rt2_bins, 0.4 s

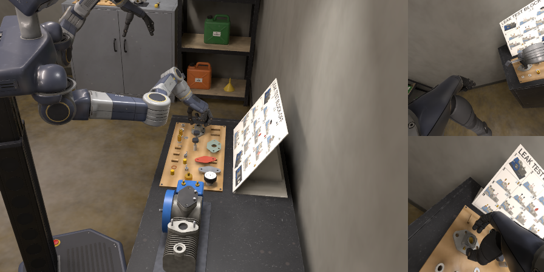R 617 25 47, 0 0 -100, 92 -39 0, 44, tips 15 18 125, 23 76 125, 6 76 125, -10 40 66, -22 39 59. L 422 300 359, 0 0 -100, -100 0 0, 96, tips 15 12 123, 21 -106 124, 4 -106 125, -13 -107 122, -28 -104 102. Base. Camera 155 -1294 887, 29 79 -55, 95 -32 4

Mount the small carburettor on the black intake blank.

0 129 127 118 128 128 128 139 128 128 128 128 128 128 128 128 128 128 128 128 128 128 128 128 128 128 128 128 128 0 128 128 128 128 128 128 128 128 128 128 128 128 128 128 128 128 128 128
